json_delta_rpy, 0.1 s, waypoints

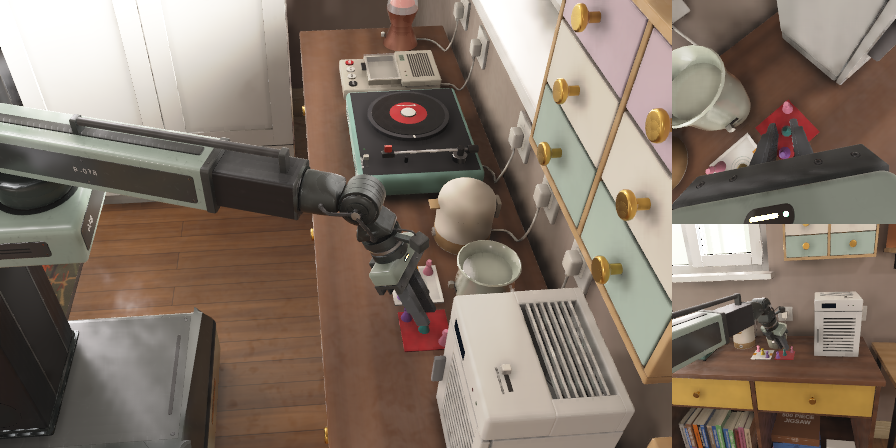R 767 -277 50, 43 -25 -87, -49 -87 0, 22. Camera 559 -1020 996, 5 72 -69, 100 -7 -1

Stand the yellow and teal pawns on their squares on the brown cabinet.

{"arm": {"position": {"x": 0.0, "y": 0.0, "z": 20.0}, "rotation": {"roll": -2.6, "pitch": -4.2, "yaw": 0.1}, "grip": 0.50}}
